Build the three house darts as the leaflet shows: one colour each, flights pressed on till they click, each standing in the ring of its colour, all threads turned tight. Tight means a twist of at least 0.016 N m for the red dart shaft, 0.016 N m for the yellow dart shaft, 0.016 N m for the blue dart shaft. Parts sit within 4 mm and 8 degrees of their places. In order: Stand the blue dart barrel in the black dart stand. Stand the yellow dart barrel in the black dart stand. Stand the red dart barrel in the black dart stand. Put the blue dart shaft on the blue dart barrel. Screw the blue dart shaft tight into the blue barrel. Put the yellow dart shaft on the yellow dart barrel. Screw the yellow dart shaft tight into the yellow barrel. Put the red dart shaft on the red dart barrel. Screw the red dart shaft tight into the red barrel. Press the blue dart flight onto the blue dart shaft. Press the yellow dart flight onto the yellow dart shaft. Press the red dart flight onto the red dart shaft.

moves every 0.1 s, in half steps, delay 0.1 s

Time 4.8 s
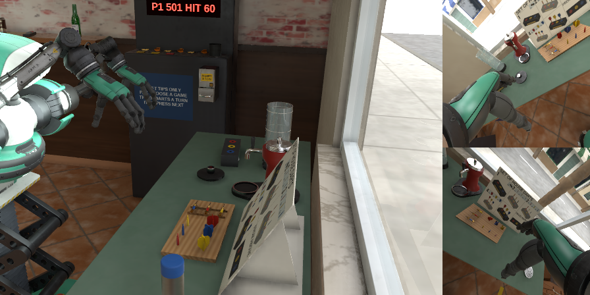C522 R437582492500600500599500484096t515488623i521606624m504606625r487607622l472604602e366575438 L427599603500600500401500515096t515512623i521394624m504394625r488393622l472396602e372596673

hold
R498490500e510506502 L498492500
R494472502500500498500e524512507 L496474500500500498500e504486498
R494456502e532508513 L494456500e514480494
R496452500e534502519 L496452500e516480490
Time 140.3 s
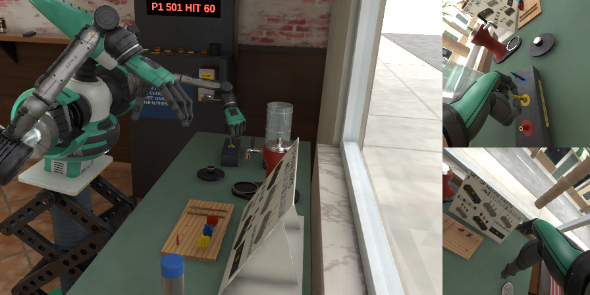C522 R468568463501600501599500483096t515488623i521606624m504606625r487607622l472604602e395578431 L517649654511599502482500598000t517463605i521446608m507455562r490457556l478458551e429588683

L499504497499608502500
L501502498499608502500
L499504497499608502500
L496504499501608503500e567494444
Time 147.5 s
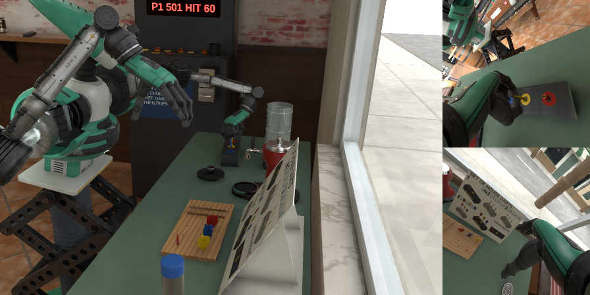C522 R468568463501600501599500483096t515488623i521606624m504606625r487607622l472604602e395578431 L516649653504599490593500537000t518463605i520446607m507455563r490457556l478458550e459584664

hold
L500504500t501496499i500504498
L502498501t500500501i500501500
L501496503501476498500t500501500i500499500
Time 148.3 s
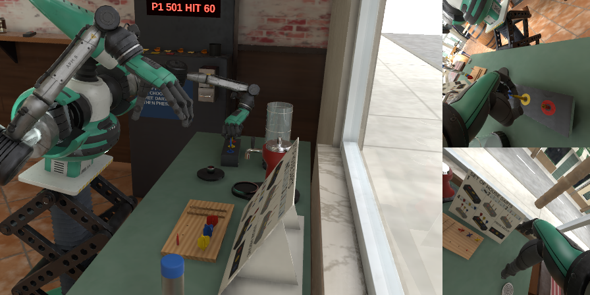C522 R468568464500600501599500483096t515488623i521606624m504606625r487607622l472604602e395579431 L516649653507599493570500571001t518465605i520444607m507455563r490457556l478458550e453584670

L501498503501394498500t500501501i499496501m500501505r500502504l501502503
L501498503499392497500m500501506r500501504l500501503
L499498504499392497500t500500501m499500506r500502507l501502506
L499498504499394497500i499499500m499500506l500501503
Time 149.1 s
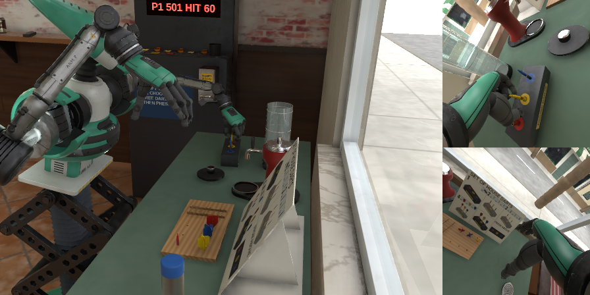C522 R468568464500600501599500483096t515488623i521606624m504606625r487607622l472604602e395579431 L516650655506599508429499571005t518468606i518438608m506457573r490459564l479461557e417590686

L499498502501418498500r500500501
L497498501503416499500
L497498501503412499500
L498498499501404498500
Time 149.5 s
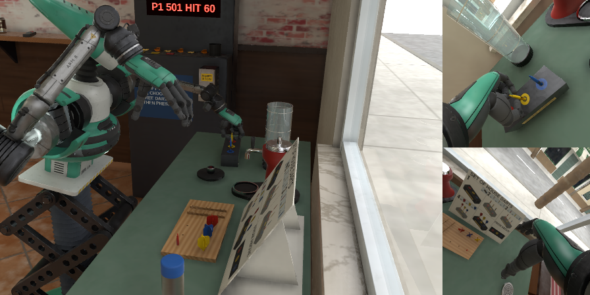C522 R468568464500600501599500483096t515488623i521606624m504606625r487607622l472604602e396579431 L515650656501600510401499515006t517468606i518438608m506457574r490459565l479461559e413590686

L498500499501398498500
L498498499502394501500
L498498499504392501500e600482477
L499498497504392501500
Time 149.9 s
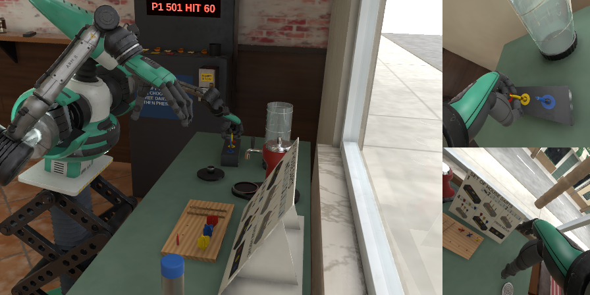C522 R468568464501600501599500483096t515488623i521606624m504606625r487607622l472604602e396579431 L515650656494600507417499444006t517468606i518438608m506457574r490459566l479461559e425589684

L499496497504406501500
L497502497503448503500
L500498500501484503500
hold
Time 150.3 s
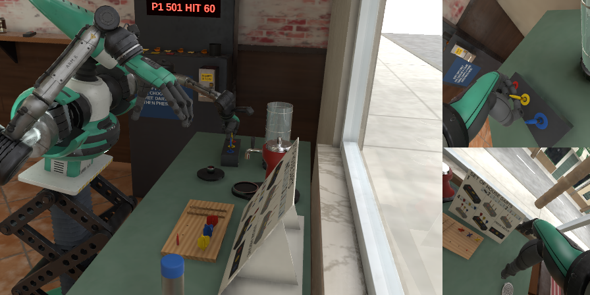C522 R469568463500600501599500483096t515488623i521606624m504606625r487607622l472604602e395578431 L514649655491600503467500406006t517468606i518438608m506457574r490459566l479461559e441586678

hold
L498500499t500496500i500504500
Lt500495500i500505500
hold
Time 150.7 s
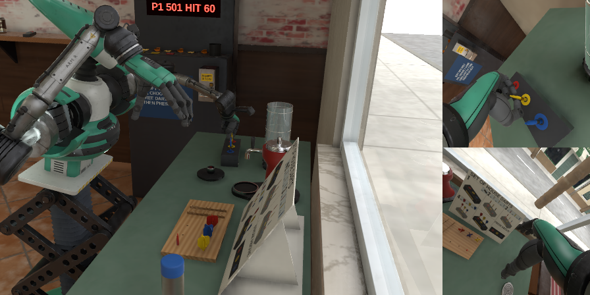C522 R468568464501600501599500483096t515488623i521606624m504606625r487607622l472604602e395578431 L514649655490599503467500405005t517467606i518439608m506457574r490459566l479461559e441586678

Li500505500
Li501505500
Lt500501500i500503500
Lt501498498i501504497
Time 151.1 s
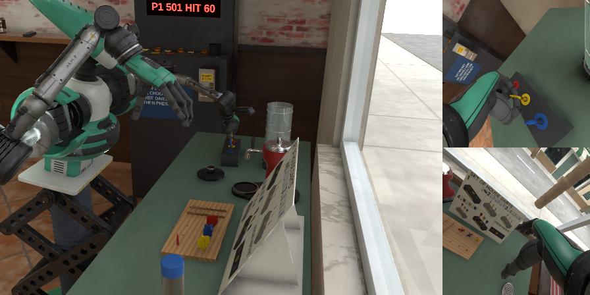C522 R468568464501600501599500483096t515488623i521606624m504606625r487607622l472604602e395578431 L514649655490599503467500405000t517464606i518444609m506457574r490459566l479461559e441586678

Lt502490494i502509493m500500497r500500497l500499498
Lt502484490i503515489l501500497
Lm500500497r500500497l501499497
Lt502483490i503516490m500500497r500500497l501499498
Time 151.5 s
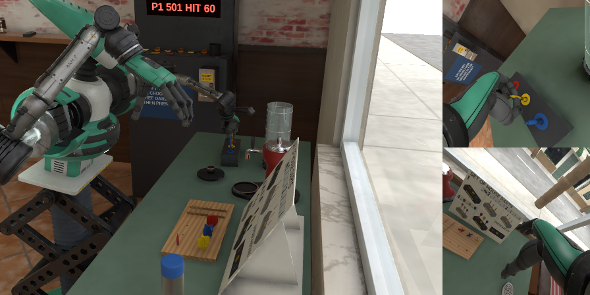C522 R468568464500600501599500483096t515488623i521606624m504606625r487607622l472604602e395578431 L514649655490599503467500405000t518463605i519445607m506456572r490459563l479461557e441586678

L501502498m500500497r500500497l501499498
L503504499500512500500m500500497l500500498
L502504501500550500500m500500497r500500497l500500498
L502504501500584500500
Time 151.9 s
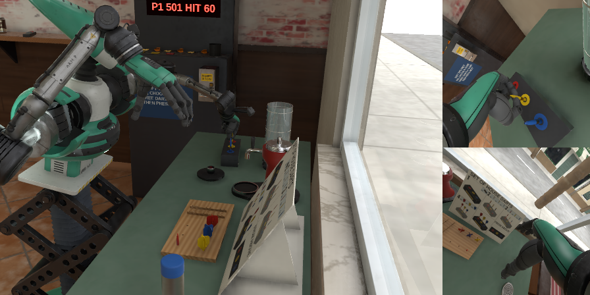C522 R468568464501600501599500483096t515488623i521606624m504606625r487607622l472604602e395578431 L514649655491599504464500407000t517462605i519445608m506456568r490459560l479460555e441586678

L499506502500600500500m500500497r500499497l500499498
L500506500500604500500
L500506500499602502500e415514516
L500508500497600501500m500499498r499499499l500499499
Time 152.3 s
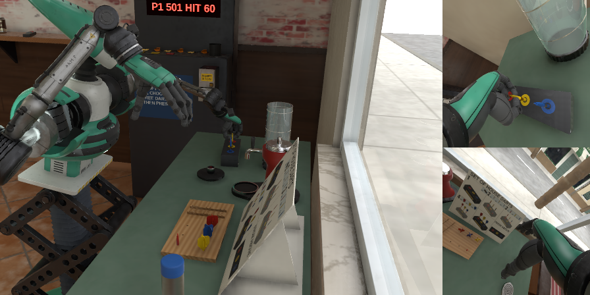C522 R468568464501600501599500483096t515488623i521606624m504606625r487607622l472604602e395578431 L515650656495599509413500451000t517462605i519445608m506456565r491459557l479459552e424588684

L500508500498596499500
L500508500498590499500e468508501
L500508500498586499500e485506501
L500508500500584500500e503504499
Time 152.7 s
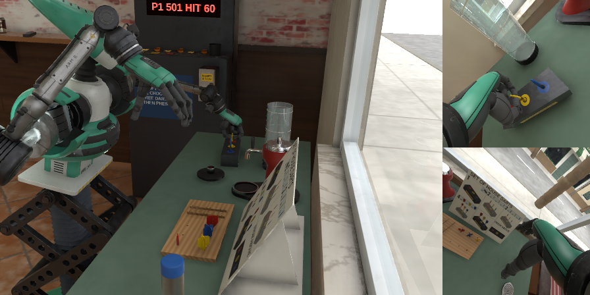C522 R468568463501600501599500483096t515488623i521606624m504606625r487607622l472604602e395579431 L516650656502599510402500519000t518462605i519445607m506455563r490458556l478458551e413590686

L498508499500584500500
L498508499499586502500
L500508500499590502500
L501508498499596502500
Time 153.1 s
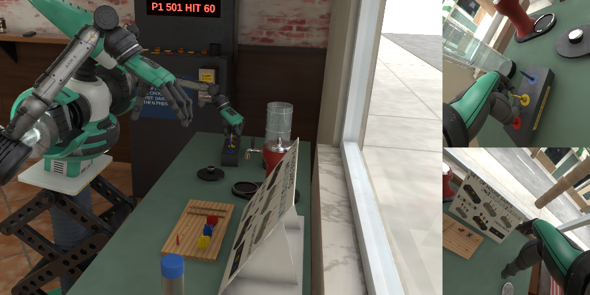C522 R468568463501600501599500483096t515488623i521606624m504606625r487607622l472604602e395579431 L516649655508599508426500568000t519462605i519445607m506455563r490458556l478458551e417590685

L499508497499600502500
L498508499499602502500
L500508500499602502500e597482461
L500508500499602504500e599484451
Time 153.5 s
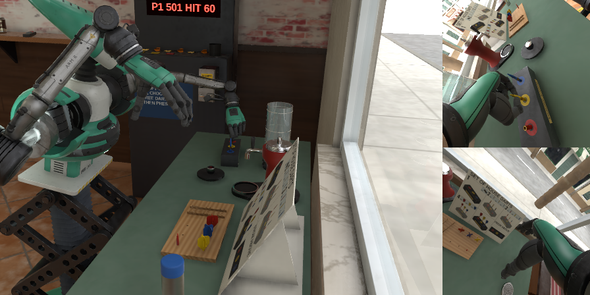C522 R468568463501600501599500483096t515488623i521606624m504606625r487607622l472604602e395579431 L516649654511599500498500600000t519462605i519445608m506455563r490458556l478458551e433587681

L499508502501602503500e592490446
L497508501501604503500e580498444
L497508501499594502500e565498449
L500506500499556502500
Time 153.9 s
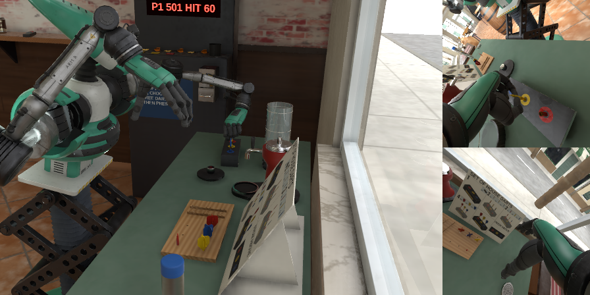C522 R468568463501600501599500483096t515488623i521606624m504606625r487607622l472604602e395579431 L516649653509599493568500573000t519462605i519445608m506455563r490458556l478458551e452584671

hold
L499506502502504501500
hold
hold
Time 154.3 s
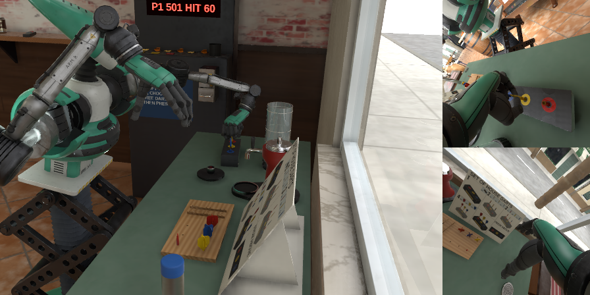C522 R468568463501600501599500483096t515488623i521606624m504606625r487607622l472604602e395579431 L516649653506599490584500555000t519462605i519445608m506455563r490458556l478458551e457584667

L501506503
Lt500488493i503513492r500499499
L501504503t500496498i501505498r500499500
L499502502t500501500i500499500r500501500
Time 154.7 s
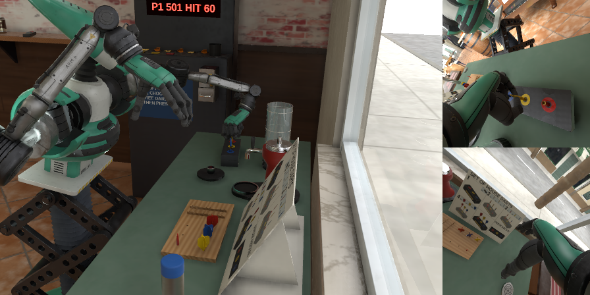C522 R468568463501600501599500483096t515488623i521606624m504606625r487607622l472604602e395579431 L516649653506599491584500554000t519462605i519445608m506455563r490458556l478458551e457584667

L499500502r500501500
L502494501t500502500i500498500
L500478500t500503501i500498500
L499460497t500505501i499496500
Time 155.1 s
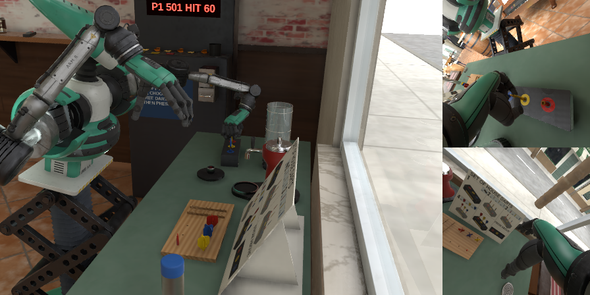C522 R468568464500600501599500483096t515488623i521606624m504606625r487607622l472604602e395579431 L516649653506599491584500554000t519464605i519444608m506455563r490458556l478458551e456584667

L495450483500494500500t500503500i499495500m500501502r500500502l500501501
L492450463500486500500t499501500m500501506l501502503
L483462428502472501500m500502507r500501506l500502505
L474476397500458500500m500501507r500501504l500500504e459490530
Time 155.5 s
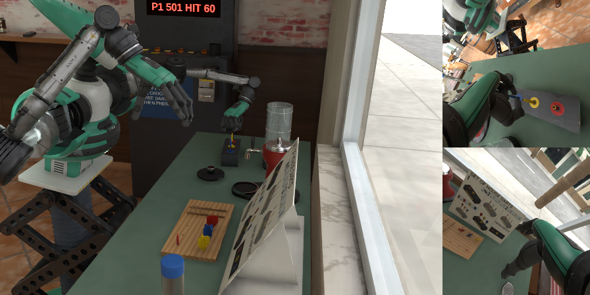C522 R468568464501600501599500483096t515488623i521606624m504606625r487607622l472604602e395579431 L515640651506599491582500557005t519468606i518439608m506456564r490459557l478459552e454581669

L469488380498452499500m500500505l500501503
L469494374498450499500t499501500r500500502l500500502
L469498374498450499500r500500502
L469500374498450499500m500499502r500500502l501500502
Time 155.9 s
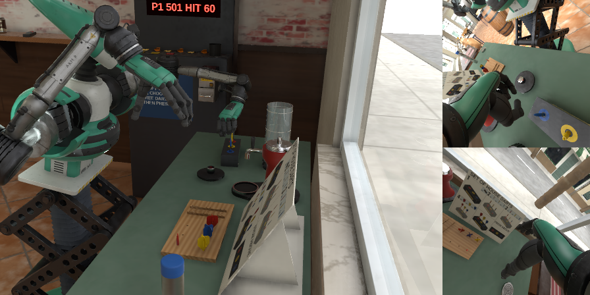C522 R468568464501600501599500483096t515488623i521606624m504606625r487607622l472604602e395578431 L509636625509599495557499582005t518468606i518438608m506457572r490460562l478461557e446580675

L469502374498450499500r500500502e494492504
L469504374496450499500r500500502
L469506374496452499500r500500502l500500501
L469508374498452499500
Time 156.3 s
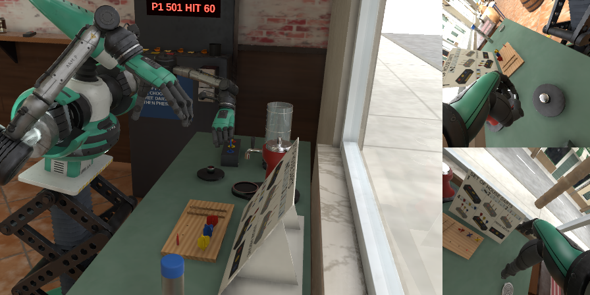C522 R468568464500600501599500483096t515488623i521606624m504606625r487607622l472604602e395579431 L504636601510599499528499596006t517468606i518438608m506456574r490460564l479461559e445579675

L468508376498452499500e544470467
L470508378496452499500e552456451
L472508384496454499500e560452434
L471510387498458499500e567466420
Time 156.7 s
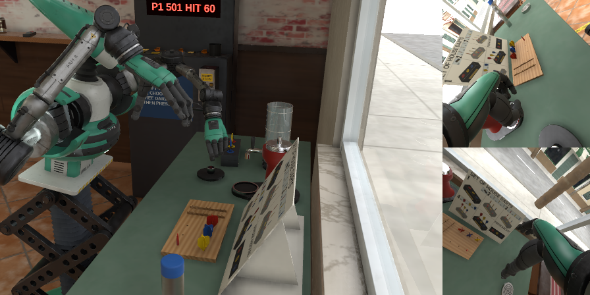C522 R468568464500600501599500483096t515488623i521606624m504606625r487607622l472604602e395578431 L496638571510599502487499599006t517468606i518438608m506456574r490460566l478461559e454573668

Re501502498 L471512385499456497500e572496411
L471514379499454497500e577514394
L473514375498452499500e573512369
L472514373498450499500e561506350
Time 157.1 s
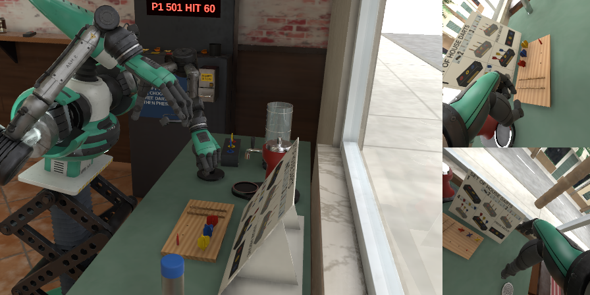C522 R468568464500600501599500483096t515488623i521606624m504606625r487607622l472604602e395579431 L490641547509599506456499590006t517468606i518438608m506456574r490460566l478461559e469570648

L472516373499450497500e544508337
L472520373499450497500e525518330
L472522373499452497500e504524329
L471524375499452497500e486546333
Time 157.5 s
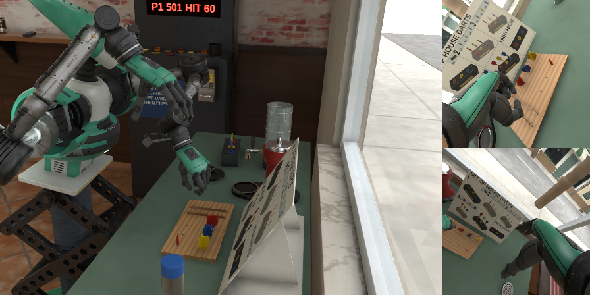C522 R468568463500600501599500483096t515488623i521606624m504606625r487607622l472604602e395579431 L484644520506600508426499567006t517468606i518438608m506456574r490460566l478461559e479572614

L472528384501454498500e474580354
L474532395501460498500e462600376
L481536423499470497500e461590414
L489538460499484497500e472568454
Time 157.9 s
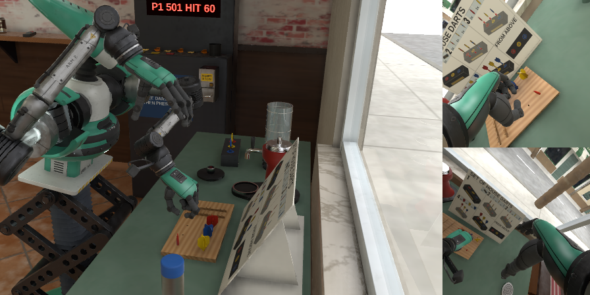C522 R468568463500600501599500483096t515488623i521606624m504606625r487607622l472604602e395579431 L479649497504599510409499542006t517468606i518438608m506456574r490460566l478461559e473587582

L497528486499494497500e485542482
L499514497
L500502500500500500500
L498500499
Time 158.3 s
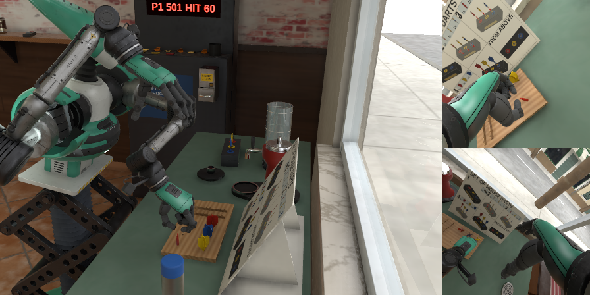C522 R468568464501600501599500483096t515488623i521606624m504606625r487607622l472604602e395579431 L477656489504599510405500532006t517468606i518438608m506456574r490460566l478461559e469597576

hold
L500504500
L500510500e499516504
L500516500e497530503
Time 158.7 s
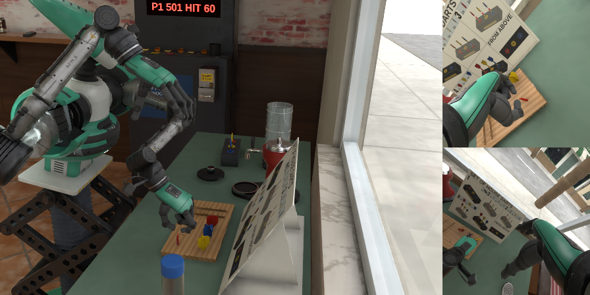C522 R468568463501600501599500483096t515488623i521606624m504606625r487607622l472604602e395579431 L476656489504599510405500532006t517468606i518438608m506456574r490460566l478461559e469597576

L499522502e494538504
L499528502e492536504
L500528500e492530504
L500522500e493526502
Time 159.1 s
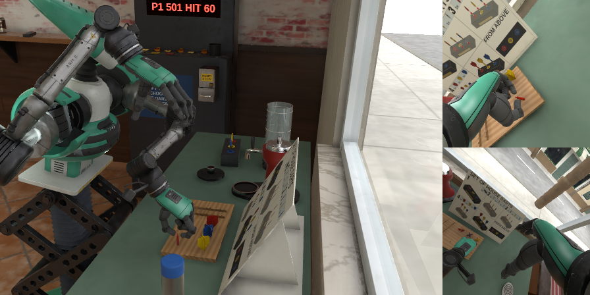C522 R468568463501600501599500483096t515488623i521606624m504606625r487607622l472604602e395579431 L476661489503599510405500532006t517468606i518438608m506456574r490460566l478461559e468604577

L500514500e495522502
L500508500e497514503
hold
hold
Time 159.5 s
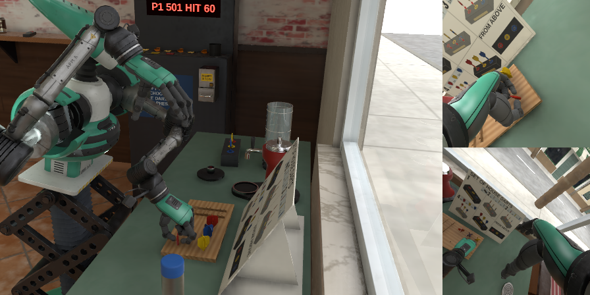C522 R468568463500600501599500483096t515488623i521606624m504606625r487607622l472604602e396579431 L476665489503599510405500533006t517468606i518438608m506456574r490460566l478461559e467609577

hold
Lt500495500i501505500
hold
Li501505500
Li500505500
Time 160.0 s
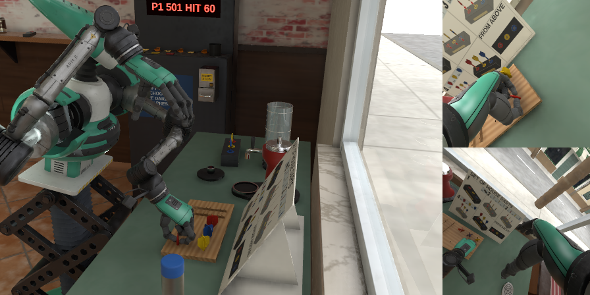C522 R468568464500600501599500483096t515488623i521606624m504606625r487607622l472604602e396579431 L476665489504599510405500533000t517464606i519442608m506456574r490460566l478461559e467609577

Li500505500
Lt500503500i500501499
Lt500500499i500502498m500500499r500500499l500500499
Lt501498498i501502498m500500497r500500497l501500497
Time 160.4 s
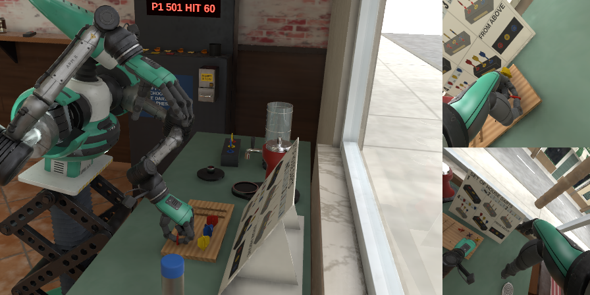C522 R468568464500600501599500483096t515488623i521606624m504606625r487607622l472604602e396579431 L476665489504599510405500533000t517465606i519445608m506456574r490460566l478461559e467609577

L500492500t501496498i501504498
L499480502m500500497r500500497e499502502
L499466508500498500500m500500497r500500497l500500498e504500508
L498454518500492500500i500503499m500500497l500500498
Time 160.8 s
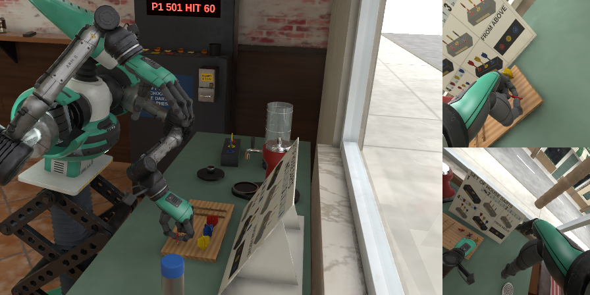C522 R468568463501600501599500483096t515488623i521606624m504606625r487607622l472604602e395579431 L476662490503599510405500532000t518464605i519446607m507456571r490460563l479461557e467609577

L496446541500484500500m500500497r500500497l500500498
L493440572500474500500m500500497l500499498e525482537
L491444595500466500500e534456548
L494448606503462499500t500497499i501504498m500500497r500499498l500499498e537428552
